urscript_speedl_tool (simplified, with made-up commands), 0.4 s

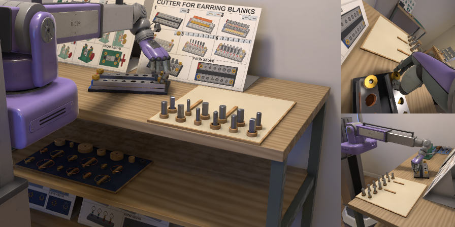R -25 574 1775, 3 100 -3, 66 -4 -75, 18, tips 12 31 121, 24 65 123, 6 64 122, -8 30 73, -17 31 65. Base. Camera 626, 0 37 93, 100 -1 0

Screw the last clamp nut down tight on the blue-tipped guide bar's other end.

speedl(in_tool([0.000, 0.000, 0.000, 0.00, -0.01, 0.83]), a=5)
rq_move(251)
set_thumb([0.005, 0.015, -0.006])
set_index([0.000, -0.008, -0.003])
set_middle([0.001, -0.007, -0.002])
set_ring([0.000, -0.002, -0.003])
set_little([0.001, 0.000, -0.003])
set_base([0.000, 0.000, 0.000])
